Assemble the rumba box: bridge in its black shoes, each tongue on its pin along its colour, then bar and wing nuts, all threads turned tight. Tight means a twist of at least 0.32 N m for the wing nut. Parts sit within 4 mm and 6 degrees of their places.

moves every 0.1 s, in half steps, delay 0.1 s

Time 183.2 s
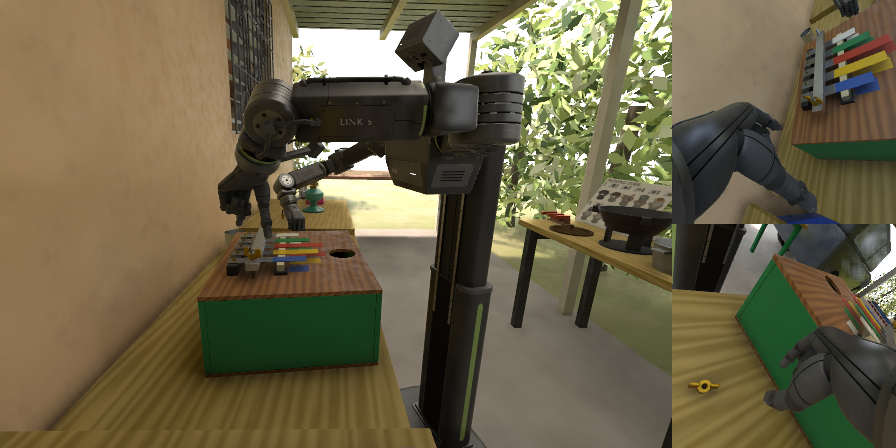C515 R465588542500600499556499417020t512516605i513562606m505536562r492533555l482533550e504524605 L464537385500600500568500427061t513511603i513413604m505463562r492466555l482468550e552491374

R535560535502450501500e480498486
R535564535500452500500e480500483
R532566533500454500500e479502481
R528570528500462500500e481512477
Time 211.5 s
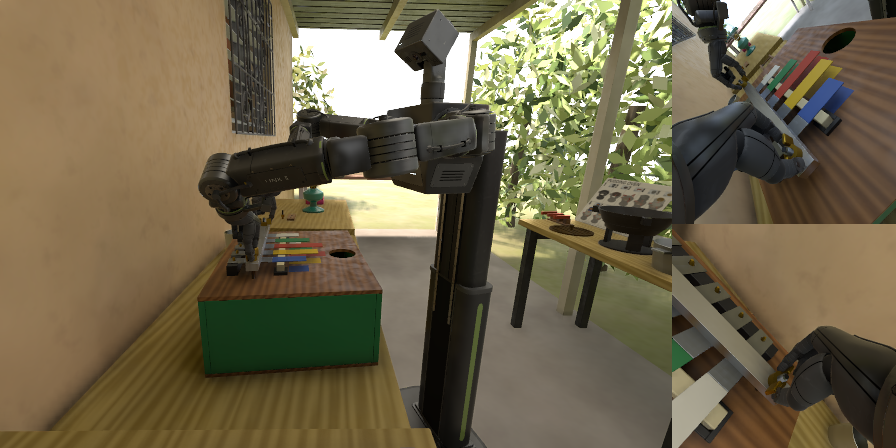C515 R444562494500600500401500486009t507523604i514553605m506536561r492534554l483533549e474487568 L453562421500600501489501401010t519476604i512445605m506464561r492466554l482467549e520504395

R502496501501552503500 Li500502500
R502496501501528503500 L503498502498504499500r500500499
hold
R503496502500504500500
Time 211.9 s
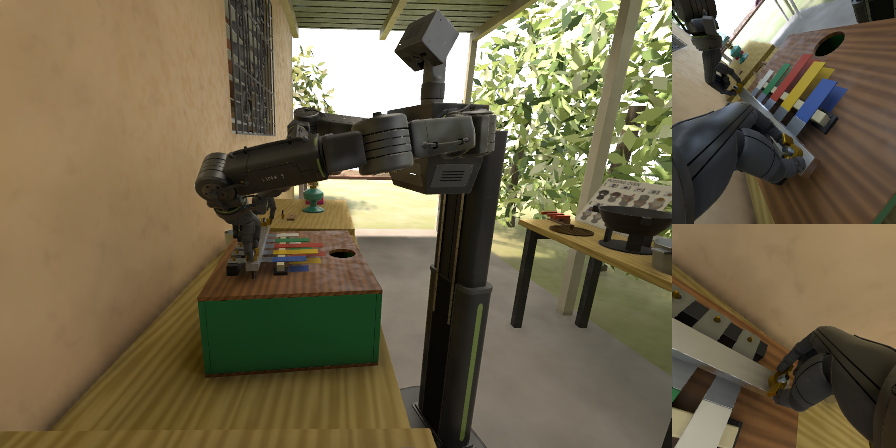C515 R444562494500600500400500508009t505523603i514554605m506536561r492534554l483533549e472486562 L453562421500600500486500401010t519476605i512444605m506464561r492466554l482467549e519502396

Li501502500
L503498502500498500500
R502498501500518500500e497488473 L503498502500470500500
R502498501500540500500e497474447 L503498502500432500500t494500500i501501500r499500501
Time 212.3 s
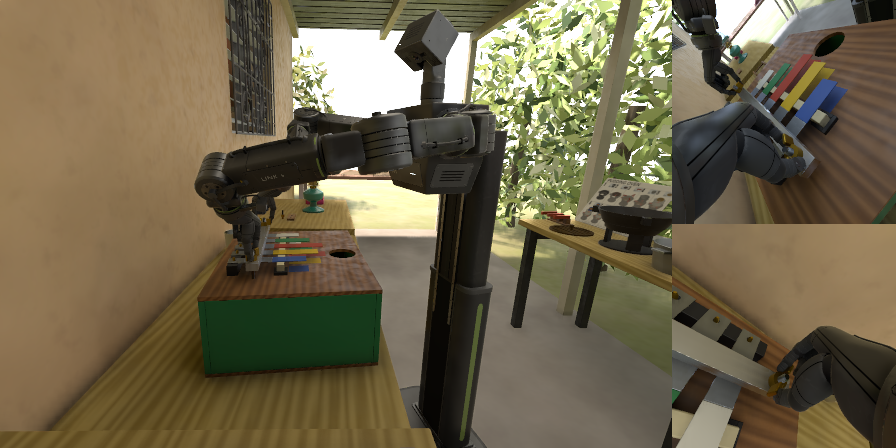C515 R444562494500600500400500508009t505523603i514554605m506536561r492534554l483533549e472486562 L453562421500600500487500401010t519476605i512444606m506464561r492466554l482467549e519502396

R500498500502558501500e497462426 L506498501500400500500t494500500i500500499
R500498500503568499500e500460414 L508498502502386501500t495502500i499497500m500500501l500500501
R500496500502570501500e504462411 L508494502502392501500t497504500i499495500m500500502r500500501
R501496503500570500500e508464416 L505488503502406504500t499504500
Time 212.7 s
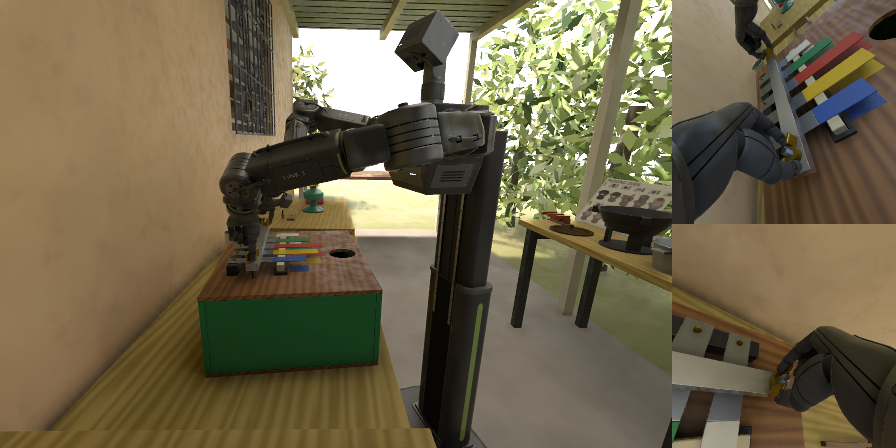C515 R444562494500600500407500537009t503524603i514554605m506536561r492534554l483533549e472481553 L453562421501600499539499408012t513478605i513444605m506463561r491466554l482467549e529500386

R501496503500554500500 L504476505503420502500
L504464505503434502500t500498500i500502500
L504464505502480501500t500494499i501505499
L502470504500538500500t500490498i501508498m500500499r500500499l501500499e489510507
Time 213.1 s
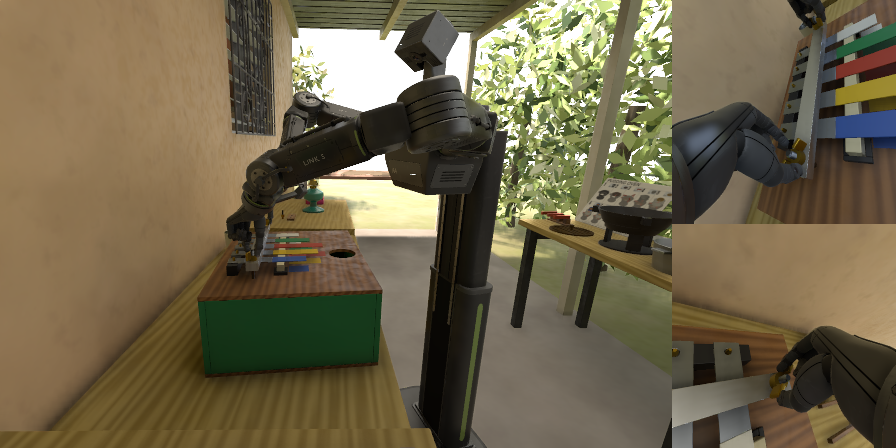C515 R443562494500600499420500560009t500524602i514554605m506536561r492534554l483533549e473477543 L454559421500600500575500433014t513479605i512442605m506464563r491466555l482467550e536492381

R502498504502504501500 L502484504500568500500t501493499i501505499e472532516
L502494504502570501500t500501500i500500501r500501500l501500500
L502500504502548501500t500506501i499495501m500500501l500500501
L502506504t499507501r500500501
